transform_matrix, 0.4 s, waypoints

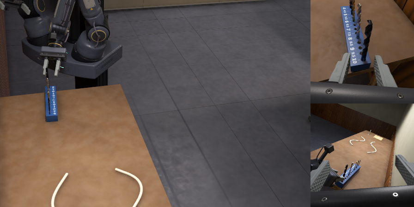R 320 -51 310, 44 89 -7, 83 -38 40, 110. L 375 165 84, 75 35 -56, 43 -90 0, 39. Camera 1645 1285 1158, -73 -34 -59, -47 88 7
right matrix: -0.329 0.834 0.443 0.320 0.234 -0.383 0.894 -0.051 0.915 0.397 -0.069 0.310; gripper: 0.110
left matrix: 0.507 0.426 0.750 0.375 0.236 -0.905 0.354 0.165 0.829 -0.003 -0.559 0.084; gripper: 0.039

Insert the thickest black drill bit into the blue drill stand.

right matrix: -0.329 0.833 0.444 0.319 0.235 -0.383 0.893 -0.051 0.914 0.399 -0.070 0.310
left matrix: 0.672 0.426 0.606 0.318 0.313 -0.905 0.288 0.177 0.671 -0.004 -0.741 0.123; gripper: 0.050
